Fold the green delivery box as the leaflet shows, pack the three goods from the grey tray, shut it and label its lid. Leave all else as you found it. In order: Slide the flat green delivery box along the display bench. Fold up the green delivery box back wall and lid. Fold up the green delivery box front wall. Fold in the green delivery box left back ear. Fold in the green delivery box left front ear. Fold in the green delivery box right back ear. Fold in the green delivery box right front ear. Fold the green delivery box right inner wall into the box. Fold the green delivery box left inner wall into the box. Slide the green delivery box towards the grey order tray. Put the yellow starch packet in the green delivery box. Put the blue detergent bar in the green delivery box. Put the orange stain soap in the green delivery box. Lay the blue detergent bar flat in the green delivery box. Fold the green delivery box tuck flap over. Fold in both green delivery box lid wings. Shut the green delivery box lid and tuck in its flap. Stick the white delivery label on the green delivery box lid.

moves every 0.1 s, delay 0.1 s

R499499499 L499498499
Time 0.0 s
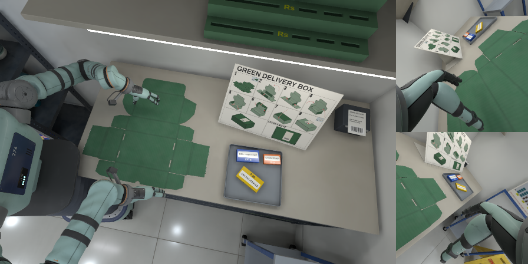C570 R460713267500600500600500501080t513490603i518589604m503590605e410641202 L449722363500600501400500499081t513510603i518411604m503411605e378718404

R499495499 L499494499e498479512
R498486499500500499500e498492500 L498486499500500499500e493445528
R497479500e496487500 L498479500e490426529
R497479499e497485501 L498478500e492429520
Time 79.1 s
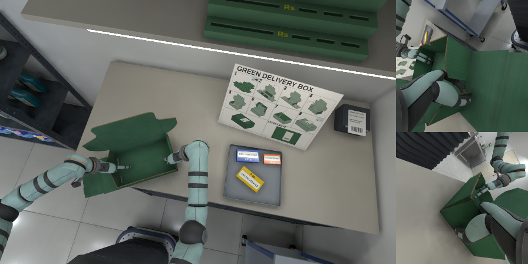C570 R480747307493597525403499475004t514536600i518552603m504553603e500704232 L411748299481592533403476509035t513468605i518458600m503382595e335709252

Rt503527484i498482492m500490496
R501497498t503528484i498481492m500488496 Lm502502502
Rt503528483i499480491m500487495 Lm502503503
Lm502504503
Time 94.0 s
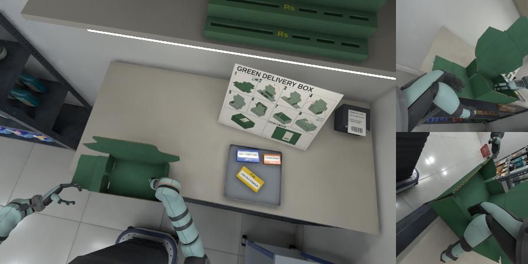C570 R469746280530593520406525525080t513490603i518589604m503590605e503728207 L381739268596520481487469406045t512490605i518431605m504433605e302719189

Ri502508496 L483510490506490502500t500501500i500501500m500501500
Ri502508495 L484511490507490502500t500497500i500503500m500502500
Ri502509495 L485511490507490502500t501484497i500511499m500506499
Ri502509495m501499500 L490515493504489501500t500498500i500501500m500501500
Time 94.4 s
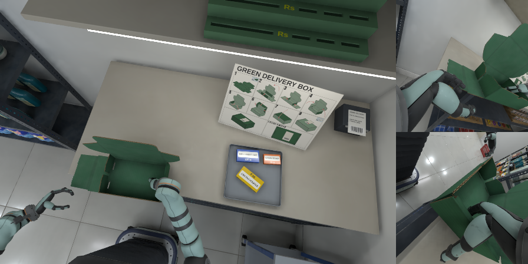C570 R469746280530593520406525525080t513490603i518590604m503590605e503728207 L373743264597524496501479402040t512487605i518434605m504435605e305720174

L497519498502488498500t500503500m500498500
Ri502506496 L501521500501489497500e530517483
L502520500500489497500
Ri502505497 L502514500500492497500
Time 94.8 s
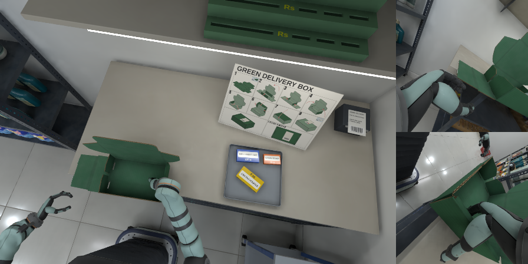C570 R469746280531593521407525525080t513490603i518593603m503590605e503728207 L370751263597522514518483403036t513484604i518436605m504435605e316726164

Ri502504497 L501508501500496499500
hold
Ri501503498
hold
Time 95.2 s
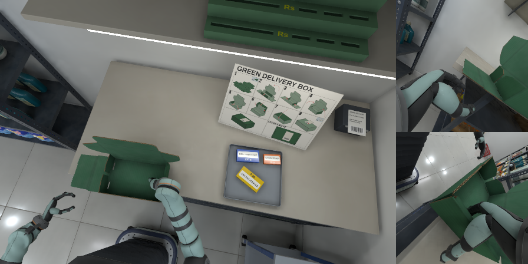C570 R469746280531593521407525525080t513489603i518593603m503590605e503728207 L371755263596520521525483405038t513486604i518435605m504435605e322729161

Ri501503498m501500501
Ri501502498
Rt500501500
Rt500502500i501502499
Rt500502500i501502499
Rt500502500i501501499
Rt500503500i501501499
Rt500503501
Rt500503501i501501499m501501501
Ri501501499
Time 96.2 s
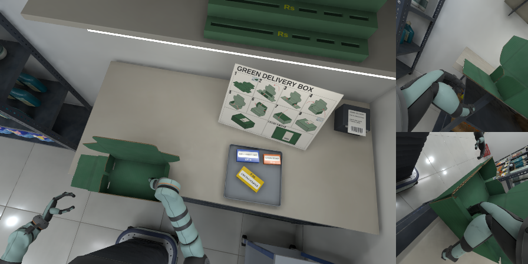C570 R469746280530593521406525525080t513493603i518592603m503589605e503728207 L371755263596520521525483405038t513486604i518435605m504435605e321729161

Ri501501499
Ri501501499m501502500
Ri501501499
Ri501501499
Rt501500500i501501499m501503500
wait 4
Ri501500499
Ri501500499m502504500
Ri501500499
Ri501500499
Ri501500499
Ri501500499
Ri501500499
Ri501500499m501505500
Ri501500499
Ri501500499
Rt499500500i501501499
Ri501501499
hold
Rm502505499
hold
Rm502506499
Rt501500500i500501499
Ri500501499
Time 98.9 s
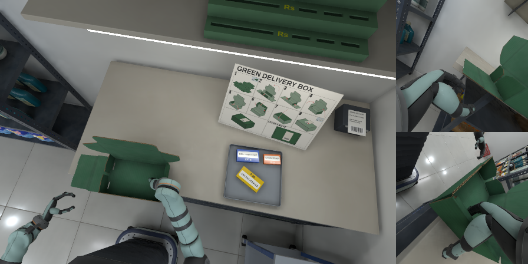C570 R469746280530593521407525525080t513494604i518591603m503589605e503728207 L371755263596520521525483405038t513486604i518435605m504435605e321729161

Ri500501499
Ri500501499
Ri500501499
Ri500501499
Ri500501499
Ri500501499
Ri500501499
Ri500501499
Ri500501499
Ri500501499
Ri500501499
Ri500501499
Ri500501499
Rm501506499
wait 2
Ri500501499
Ri500501499
Ri500501499
Rt500500499i500501499
Rm502507500
hold
Rm502507499
hold
Ri501502498
Ri501502498
Ri501503498
Ri501503498
Ri501503498
Ri501503498m502506499
Ri501503498
Rt499500500i501503498
Ri501503498
Ri501503498
Ri501503498
Ri501503498
Rt501500500
Ri501504497
Ri501504497
hold
Rt500499501i501504498
Rt500496501
Rm502505500
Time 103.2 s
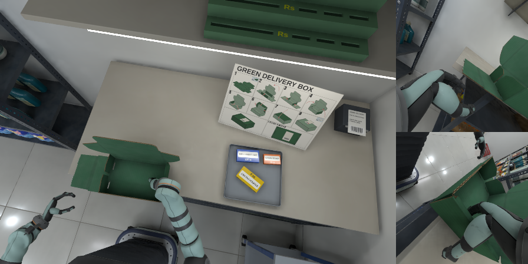C570 R469746280531593521407525525080t513494603i518591603m504590605e503728207 L371755263596520521525483405038t513486604i518435605m504435605e321729161

Rt500497500
hold
R500504500499499498500 L501500505500500499500
R500504500499498498500i501503498 L504500515
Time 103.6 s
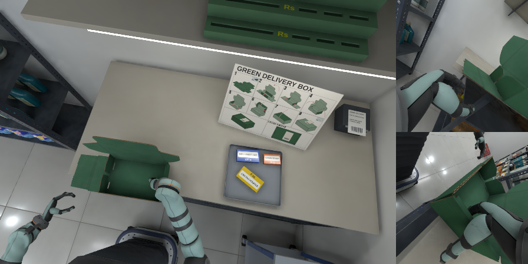C570 R469746280530593521406525525080t513489603i518591603m504590605e503728207 L371755263596520521525483405038t513486604i518435605m504435605e321729161

Rt500501500i501503498m502505499 L506501522500499499500
Ri501503498 L506501525500499498500
Ri501503498m502505499 L504498521501501499500
Rt499500500i501503498 L500491512501505500500
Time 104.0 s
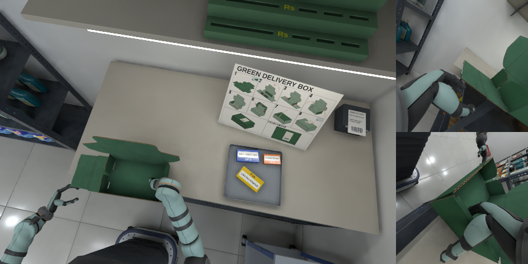C570 R469746280530593521406525524080t513490603i518591603m503590605e503728207 L373756273596517521524482405038t513486604i518435605m504435605e322732169

Rt499501500i501503498 L500480505502511501500
Ri501503498 L505465502507518505500
R500504499499499498500i501503498 L510461502511519507500
Rt500501500i501503498 L513469502512516507500
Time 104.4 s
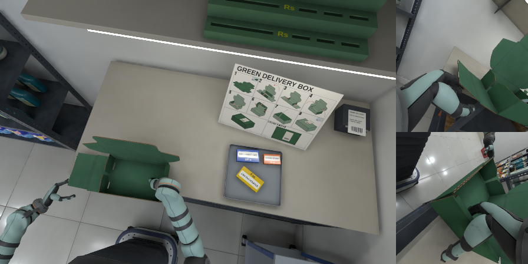C570 R469746280530593521406525524080t512490603i518591603m504590605e503728207 L375745275598521504506490401038t513486604i518435605m504435605e315730178

Rt500501500i501503498 L514476502512513506500
Rt500501500i501504498 L515479501512512506500
Rt501501500 L515480503513511506500
Rt501501500i502504498 L516481506517511507500
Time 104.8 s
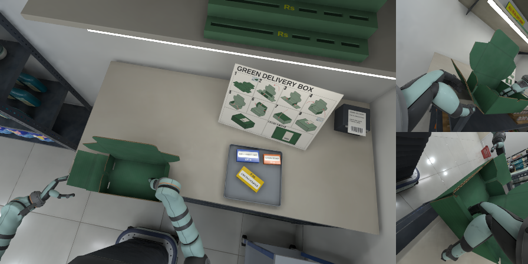C570 R469746280530593522406525523080t513492603i517591604m504590605e503728207 L380736275594531489486508401038t513486604i517435605m504435605e311728187

Rt501501500i502504498m501504500 L517482508521512508500
Rt500502500 L517483508522512509500
Rt500502500m501503500 L519484508522511509500
Rt500501500 L523485507524511509500i501499501
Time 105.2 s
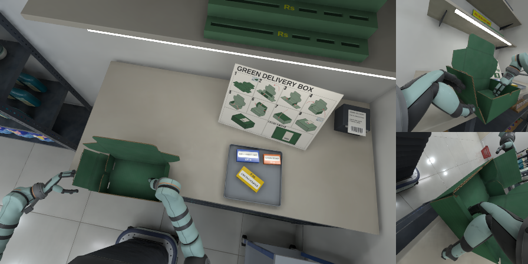C570 R469746280530593522406525523080t513494603i518590604m504591605e503728207 L387729278587547485467535412038t513486604i517436605m504435605e313729197

Ri502504497 L527487506526512510500
Ri502504497 L529488505527512511500e517506526
Ri502504497m501502500 L527491505525512510500i500498500e517505524
Ri502504497 L524496505523511511500
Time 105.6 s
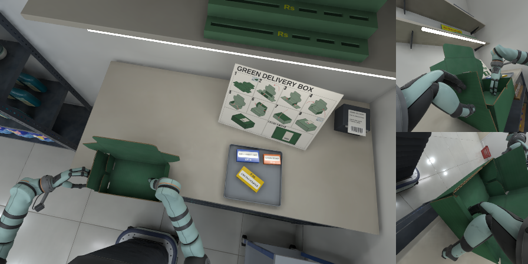C570 R469746280530593522406525523080t513494603i518591604m504591605e503728207 L398725281577564493446558439038t513486604i518436606m504435605e319731208

Ri502504497 L523500504521510511500
Ri502504497m500502500 L523502504521510511500i500498500
Ri503505497 L520504505520511511500
Ri503505497 L514506506519514510500
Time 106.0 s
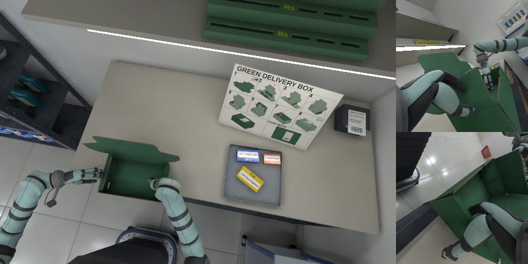C570 R469746280530593522406525523080t513494603i517591604m504591605e503728207 L408726284565576504429563470038t513486604i518437605m504435605e325731218

Ri503505497m500501501 L508508507518516509500i500497500
Ri503504497 L506508508517516508500
Ri503504497 L505508507515514509500i499499500
L503507505512511510500
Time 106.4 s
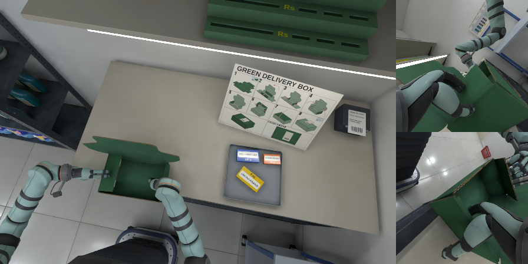C570 R469746280530593522406525523080t513494603i518591603m503590605e503728207 L411730287557581512418557505040t513486604i518433605m504435605e329729227

Rm501501500 L501504504507507509500
Lt500499500i499500500
L500501500t500494500i500504500m500502500
Ri501503498 Lt501488498i500509499m500504499
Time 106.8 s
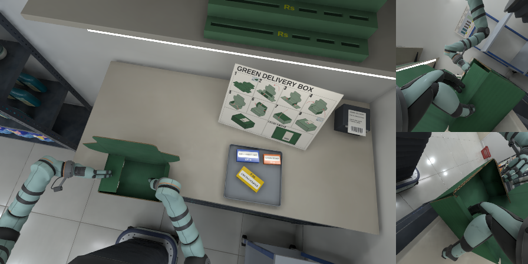C570 R469746280530593522406525523080t513494603i519592603m503591605e503728207 L411731288550585514414548517040t513486604i517431605m504435605e329725232

Ri501503498m501500501 Lt500502500i501505500m500500501
Ri501503498 L501499500500500500500m500499500
Ri501503498 Lt500505500
Ri501503498 Li500502500m500499500
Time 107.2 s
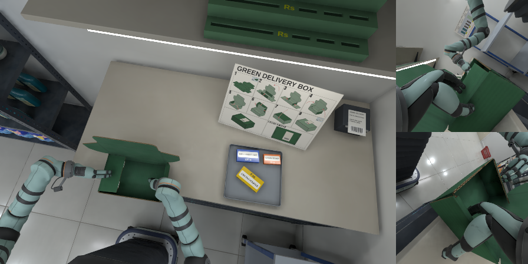C570 R469746280530593522406525523080t513494603i519591603m503590605e503728207 L411732288550585514414548517038t513486604i518435605m504436605e330725232

Lt500501500i500502500
Rm501500500
Ri500503498
Ri500503498
Ri500502498 Li500502500
Ri500502498
Ri500502498m501499501
Ri500502498
Ri500502498
Ri500502498 Li501502499
Ri500502498
Ri500502498
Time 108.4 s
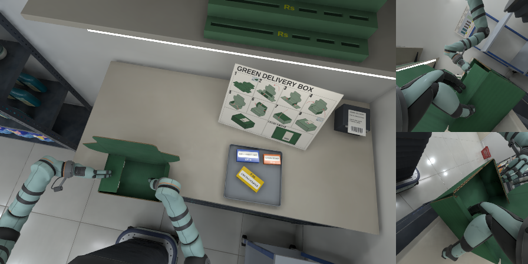C570 R469746280530593522406525523080t513494603i518591603m503590605e503728207 L411731288550585514414548517039t513487604i518435605m504435605e330725232

Ri500503498 Li500503500
Ri500503498
Ri501503498m502499500
Ri501503498
Ri501502498
Ri501502498
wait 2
Rm502498501
hold
Ri500502498
Li500502500
Ri500502498
Ri500502498
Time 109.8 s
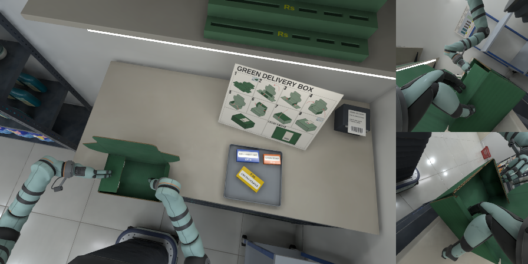C570 R469746280530593522406525523080t513494603i518591603m503590605e503728207 L411732288550585514414548517039t513487604i518435605m504435605e330725232

Ri500502498
Ri500502498
Ri500502498
Ri500502498m502498501
Ri500502498
Ri500502498
Ri500503498
Ri500503498
Ri500503498
Ri500503498
Ri500503498 Li499502501
Ri500503498
Ri500503498
Ri500503498 Li500502500
Li500502499
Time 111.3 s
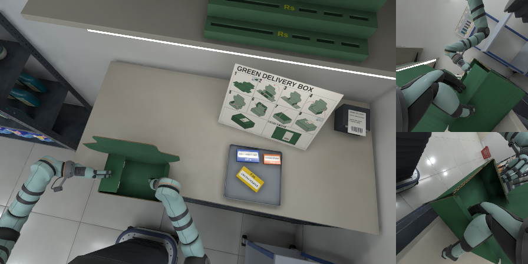C570 R469746280530593522406525523080t513494603i518591603m503590605e503728207 L411731288550585514414548517039t513487604i517436606m504435605e330726232

hold
hold
hold
L501503502504502509500
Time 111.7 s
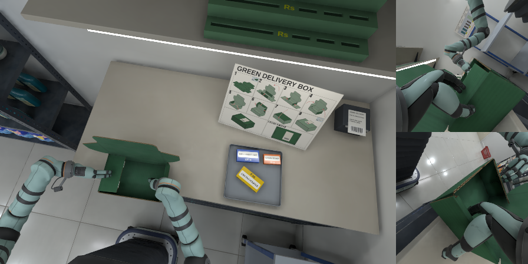C570 R469746280530593522406525523080t513494603i518591603m503590605e503728207 L411731288550585514414548517039t513487604i517435605m504435605e330726232

L502506503506504518500i501502499e501488518
L503509502505501523500
L504512499504496524500
L503515498504494522500
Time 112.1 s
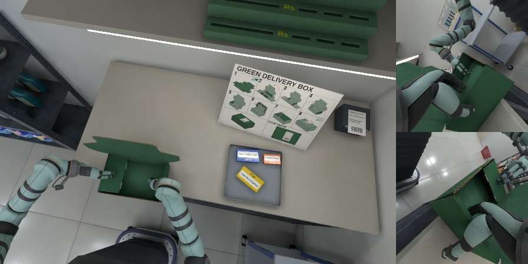C570 R469746280529593522406525523080t513494603i518591603m503590605e503729207 L411735289527594520405522521039t513487604i518436605m504435605e330721238

L502518498503495519500
L501513499502497511500i500501501
hold
hold
